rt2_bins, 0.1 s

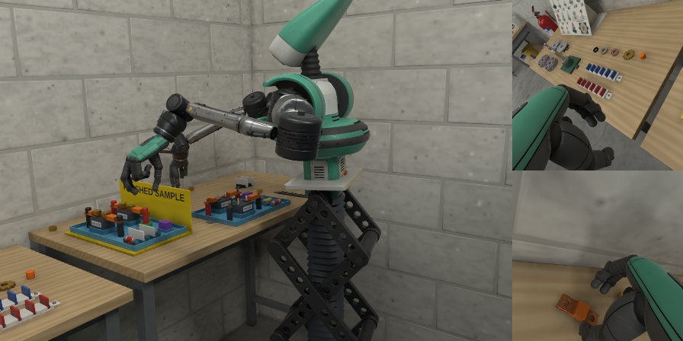R 662 -199 43, -1 -1 -100, 66 -75 0, 49, tips 15 15 124, 24 78 125, 6 79 125, -10 40 66, -22 39 59. L 312 499 223, 0 0 -100, -71 -71 0, 36, tips 15 -21 125, 23 -72 126, 7 -72 126, -10 -40 66, -22 -39 59. Base. Camera -405 1478 502, 38 -90 -20, -92 -38 -3

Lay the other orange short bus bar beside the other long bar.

0 128 128 128 128 128 128 132 128 131 128 128 126 128 128 126 128 128 128 128 128 128 128 128 128 128 128 128 128 160 128 128 128 128 128 128 128 128 128 128 128 128 128 128 128 128 128 128
